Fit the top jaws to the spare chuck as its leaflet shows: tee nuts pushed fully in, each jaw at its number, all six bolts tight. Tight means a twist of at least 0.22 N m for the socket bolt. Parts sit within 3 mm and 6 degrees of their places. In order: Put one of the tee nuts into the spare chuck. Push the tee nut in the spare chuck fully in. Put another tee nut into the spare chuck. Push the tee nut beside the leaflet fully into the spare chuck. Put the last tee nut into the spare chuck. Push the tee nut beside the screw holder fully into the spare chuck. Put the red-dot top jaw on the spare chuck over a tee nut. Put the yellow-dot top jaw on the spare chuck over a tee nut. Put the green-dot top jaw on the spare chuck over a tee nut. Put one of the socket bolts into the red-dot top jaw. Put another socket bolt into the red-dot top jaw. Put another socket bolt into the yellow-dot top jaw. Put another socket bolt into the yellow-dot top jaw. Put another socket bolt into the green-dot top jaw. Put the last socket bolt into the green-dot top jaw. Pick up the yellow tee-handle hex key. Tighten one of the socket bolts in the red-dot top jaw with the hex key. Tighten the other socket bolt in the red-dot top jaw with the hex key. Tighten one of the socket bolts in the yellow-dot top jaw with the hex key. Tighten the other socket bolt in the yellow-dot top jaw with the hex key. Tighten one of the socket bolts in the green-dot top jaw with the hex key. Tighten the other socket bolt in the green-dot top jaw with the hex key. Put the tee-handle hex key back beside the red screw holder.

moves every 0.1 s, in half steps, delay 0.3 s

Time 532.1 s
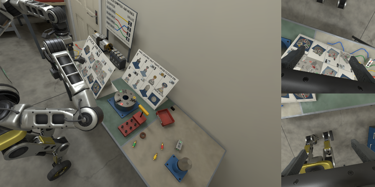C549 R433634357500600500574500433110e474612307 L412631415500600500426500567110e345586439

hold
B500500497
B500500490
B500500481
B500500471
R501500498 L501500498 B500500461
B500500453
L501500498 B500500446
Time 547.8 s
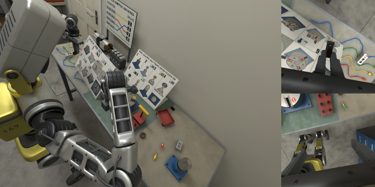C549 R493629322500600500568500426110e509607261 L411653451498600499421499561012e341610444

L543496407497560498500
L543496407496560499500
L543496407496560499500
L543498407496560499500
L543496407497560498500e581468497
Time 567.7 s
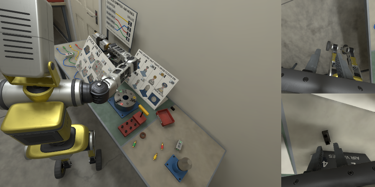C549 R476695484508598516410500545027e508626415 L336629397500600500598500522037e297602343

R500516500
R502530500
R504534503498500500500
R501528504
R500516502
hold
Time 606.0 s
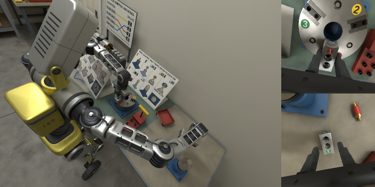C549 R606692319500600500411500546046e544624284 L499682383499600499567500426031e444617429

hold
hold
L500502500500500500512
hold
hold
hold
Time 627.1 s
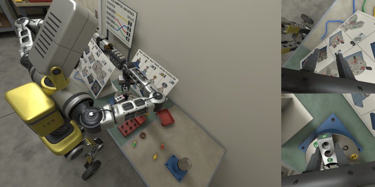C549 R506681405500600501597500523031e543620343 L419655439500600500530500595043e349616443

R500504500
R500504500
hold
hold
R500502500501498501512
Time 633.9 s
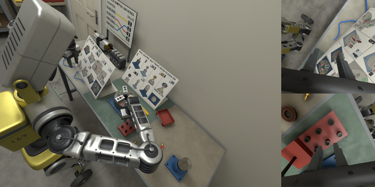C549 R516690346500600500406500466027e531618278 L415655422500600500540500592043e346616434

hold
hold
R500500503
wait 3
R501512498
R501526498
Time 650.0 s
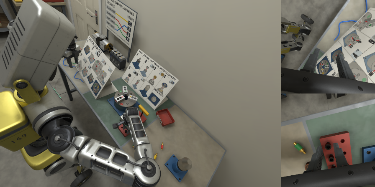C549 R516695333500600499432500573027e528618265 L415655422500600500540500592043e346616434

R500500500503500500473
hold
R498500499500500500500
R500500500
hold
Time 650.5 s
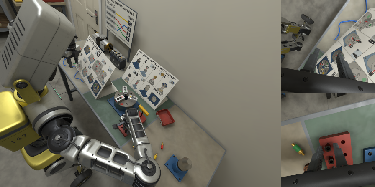C549 R516696333500600501432500573013e527619264 L415655422500600500540500592043e346616434

hold
hold
R500478500
R500452503
R498432514e498472506
R495422530
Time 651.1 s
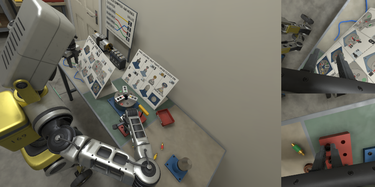C549 R516694333500600500432500573013e527618264 L415655422500600500540500592043e346616434

R497420547
R501424561
R507434575
R512446584
R517464591e500468587
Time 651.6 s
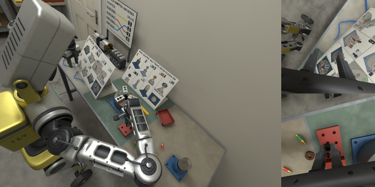C549 R516674342500600500432500573013e528609272 L415655422500600500540500592043e346616434

R521478596e496476591
R522486598e492486593
R522490598
R522492595
R521496586
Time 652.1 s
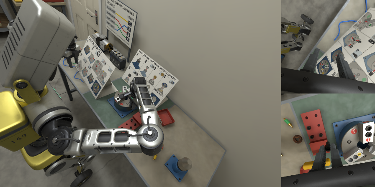C549 R520664365500600500432500573013e528602297 L415655422500600500540500592043e346616434

R516510558501502498500
R509524529
R505518510
R503506503
hold
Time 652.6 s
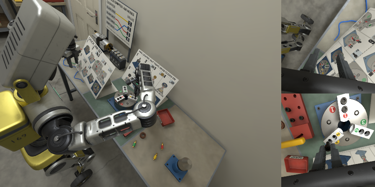C549 R525664386500600500432500574013e524604315 L415655422500600500540500592043e346616434

hold
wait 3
R500500497
hold
R500500500
hold
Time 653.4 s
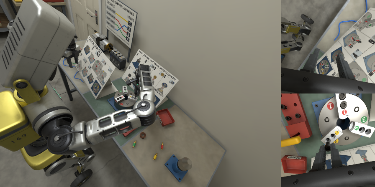C549 R525666387500600500432500574013e524605315 L415655422500600500540500592043e346616434

hold
R500514500
R499528502
R500534500
R500532500500498500500
R500530500
R500528500
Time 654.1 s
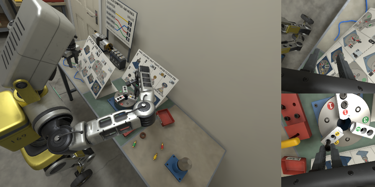C549 R525671387500600500432500574013e525607315 L415655422500600500540500592043e346616434

R500518500
R500510500
hold
hold
hold
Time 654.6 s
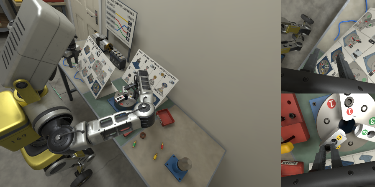C549 R525677387500600500432500573013e525610316 L415655422500600500540500592043e346616434

R500500500500500500514
hold
hold
hold
hold
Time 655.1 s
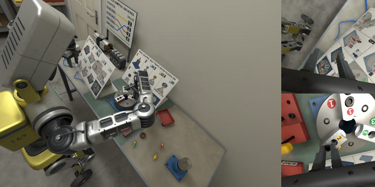C549 R525677387500600500432500573028e525610316 L415655422500600500540500592043e346616434

hold
R495478490500506500500
R487458476500512500500
R476454448500526500500
R471464423500540500500e510464427
R474482410500548500500
R481500408499552502500
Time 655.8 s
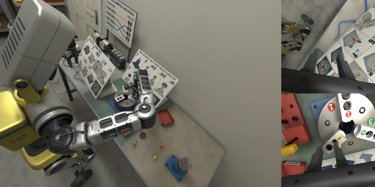C549 R522670381500600500440500580027e526605310 L415655422500600500540500592043e346616434

R493522413499554502500
R503540419499554502500
R510552430499548502500
R513558438500544500500
R516560440500542500500
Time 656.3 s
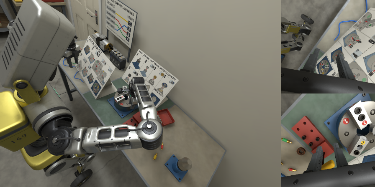C549 R519672357500600500485500599027e529604287 L415655422500600500540500592043e346616434

R518560445499540502500
R515550455499534502500
R510536467498524499500
R506518481498512499500
R502504494500504500500
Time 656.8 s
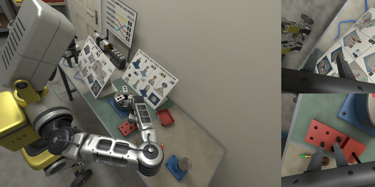C549 R522687343500600500521500598027e529612273 L415655422500600500540500592043e346616434

R500500500
hold
R499502502
R500514500
R500524500
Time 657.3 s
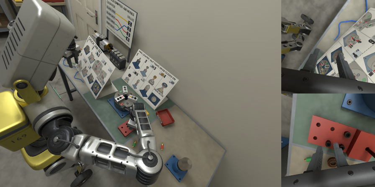C549 R523690339500600500530500596027e529613270 L415655422500600500540500592043e346616434

R500526500
R502522501
R500512500e502512501
R500504500
hold
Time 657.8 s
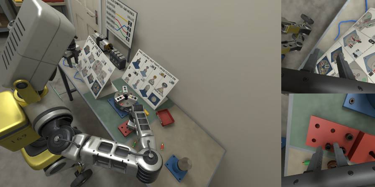C549 R523696339500600500529500596027e529615272 L415655422500600500540500592043e346616434

hold
R500500500500500500473
hold
hold
hold
hold
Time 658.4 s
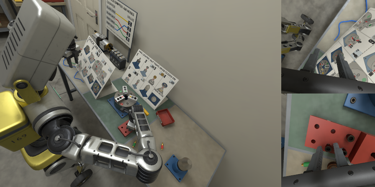C549 R523696339500600500529500596013e529616272 L415655422500600500540500592043e346616434

hold
R500478500
R499454504
R493438518
R487430531
R484426544
R484424552
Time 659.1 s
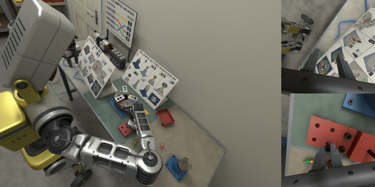C549 R523690340500600500529500596013e529614271 L415655422500600500540500592043e346616434

R487430562e498458561
R490438573
R497448581
R500458587
R500466589
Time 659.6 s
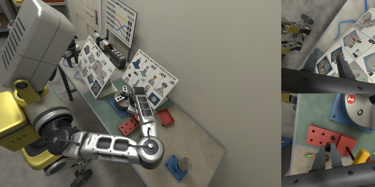C549 R519670354500600500529500596013e529604286 L415655422500600500540500592043e346616434

R502474591
R506496586
R506516579
R506530552
R503534524
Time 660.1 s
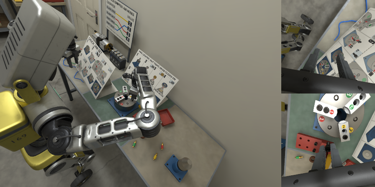C549 R520660381499600499529501596013e525600309 L415655422500600500540500592043e346616434

R503522505
hold
hold
hold
R500514500500502500500
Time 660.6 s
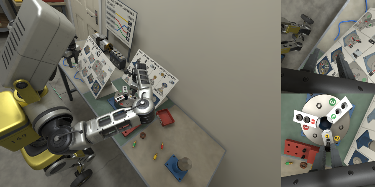C549 R520666388500600500529500596013e523604317 L415655422500600500540500592043e346616434

R500528500
R500534500
R500532500
R498528499
R500526500
